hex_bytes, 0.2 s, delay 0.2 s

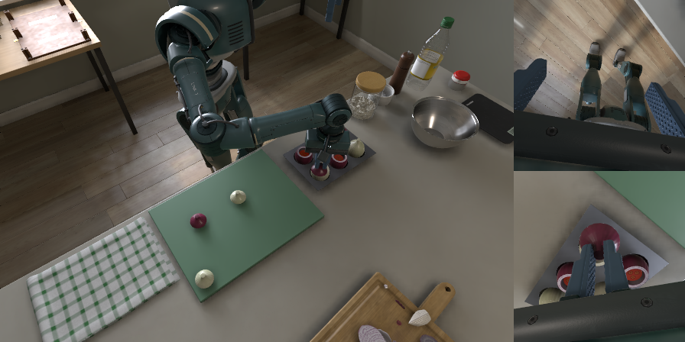R 183 722 557, 0 100 1, -100 0 8, 11. L 251 518 1042, 0 100 0, -39 0 -92, 110. Base. Camera 1748, 0 81 59, 100 0 0

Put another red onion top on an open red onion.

6836E38288137FD846EA2800800800800800800000800800800
